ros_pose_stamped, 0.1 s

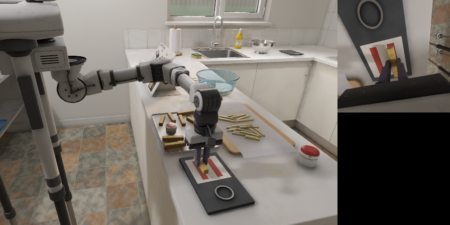R 587 -428 49, 1 0 -100, -99 13 -1, 17. Base. Camera 218 -952 542, 38 81 -45, 91 -41 3
pose: {position: {x: 0.5869, y: -0.4283, z: 0.0486}, orientation: {x: -0.659, y: 0.752, z: -0.002, w: 0.005}}
gripper: {position: 0.0168}
base: {forward: 0.0000, left: 0.0000, turn_left: 0.000}

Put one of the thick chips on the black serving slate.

pose: {position: {x: 0.5877, y: -0.4275, z: 0.0426}, orientation: {x: -0.659, y: 0.752, z: -0.002, w: 0.001}}
gripper: {position: 0.0148}
